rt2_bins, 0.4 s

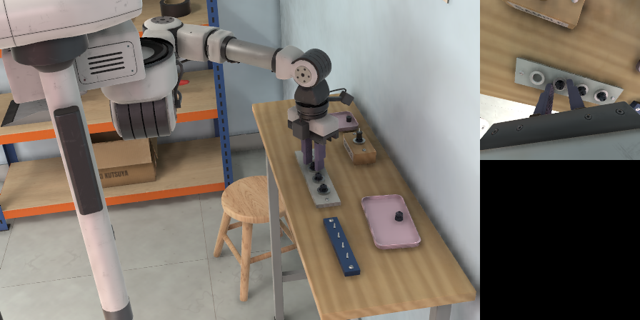R 599 79 831, 1 0 -100, 34 -94 1, 27. Base. Camera 120 -1015 1579, 23 82 -52, 95 -31 -7

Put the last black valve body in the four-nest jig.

0 136 104 157 128 128 128 193 128 128 128
